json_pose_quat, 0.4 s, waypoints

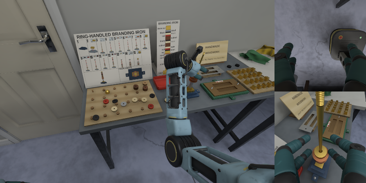R 569 -412 938, 32 -78 -53, -92 -38 0, 41, tips 19 -28 131, 19 29 131, -19 26 131, -19 -28 131. L 251 370 788, 0 0 -100, 0 -100 0, 112, tips 19 66 131, 19 -66 131, -19 -66 131, -19 66 131. Base. Head -12 45. Camera 132 -15 1302, 69 -15 -71, -21 -98 0
{"right": {"position": [0.569, -0.412, 0.938], "rotation": [0.269, 0.727, -0.487, 0.403], "gripper": 0.041, "thumb": [0.019, -0.028, 0.131], "index": [0.019, 0.029, 0.131], "middle": [-0.019, 0.026, 0.131], "ring": [-0.019, -0.028, 0.131]}, "left": {"position": [0.251, 0.370, 0.788], "rotation": [0.001, 1.000, 0.000, -0.001], "gripper": 0.112, "thumb": [0.019, 0.066, 0.131], "index": [0.019, -0.066, 0.131], "middle": [-0.019, -0.066, 0.131], "ring": [-0.019, 0.066, 0.131]}, "base": [0.000, 0.000, 0.000], "head": [-0.208, 0.784]}

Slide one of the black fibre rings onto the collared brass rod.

{"right": {"position": [0.558, -0.383, 0.941], "gripper": 0.028, "thumb": [0.019, -0.024, 0.130], "index": [0.019, 0.021, 0.130], "middle": [-0.019, 0.021, 0.130], "ring": [-0.019, -0.021, 0.129]}, "left": {"rotation": [0.001, 1.000, 0.000, 0.000]}}
